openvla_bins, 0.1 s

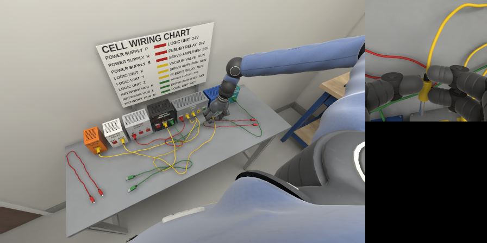R 189 -9 954, -12 62 78, -95 15 -27, 4, tips 0 -15 159, 15 10 160, -15 13 161. Base. Head -26 52. Camera 829, 0 -62 -79

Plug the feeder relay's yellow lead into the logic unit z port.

118 127 135 128 117 118 0 128 129 128 128 127 128 128 127 128 128 128 128 128 128
